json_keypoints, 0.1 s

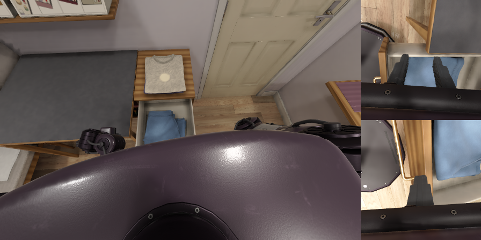R 186 24 172, 33 -5 -94, 93 -12 33, 0. L 325 271 243, 23 -1 -97, 97 -13 23, 40. Base. Camera 109 -11 881, 38 -8 -92, -20 -98 0
{"right": {"points": [146.8, 30.0, 285.4, 177.1, 25.5, 168.9, 195.8, 23.1, 175.6]}, "left": {"points": [297.2, 271.6, 359.6, 353.8, 266.8, 249.7, 296.0, 274.3, 235.9]}, "base": [0.0, 0.0, 0.000]}

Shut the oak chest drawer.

{"right": {"points": [146.3, 29.8, 285.2, 176.3, 25.5, 168.6, 195.0, 23.1, 175.2]}, "left": {"points": [297.3, 270.8, 360.1, 356.0, 265.8, 250.7, 293.4, 274.0, 235.9]}, "base": [0.0, -0.1, 0.000]}
